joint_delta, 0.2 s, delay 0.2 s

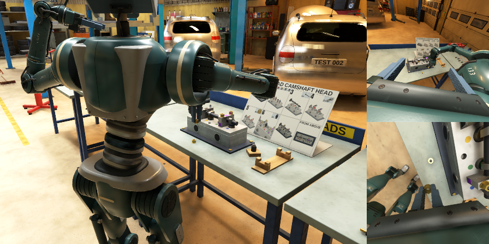R joints 74 31 -83 111 -104 93 22, 394 -81 141, 0 1 -100, 84 -55 0, 16. L joints 17 67 61 132 -47 88 7, 239 270 531, 55 -77 -31, -81 -58 0, 110. Torso joints 486. Base. Camera -661 -530 554, 84 41 -35, 43 -90 -1

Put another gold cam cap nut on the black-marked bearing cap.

R608476555459619577124491 L500500500500500500500500
